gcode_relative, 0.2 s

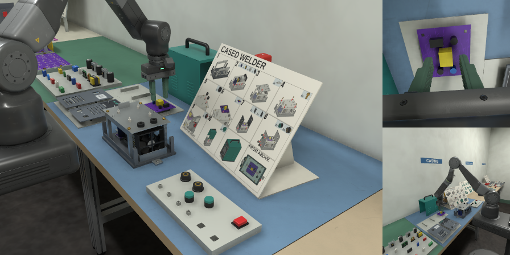R 555 142 857, 0 0 -100, -100 0 0, 38. Base. Camera -54 -946 1339, 51 74 -44, 82 -57 0

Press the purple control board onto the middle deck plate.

G91 G1 X0.1 Y0.1 Z-14.0 A-0.2 B0.0 C0.2 S37.6
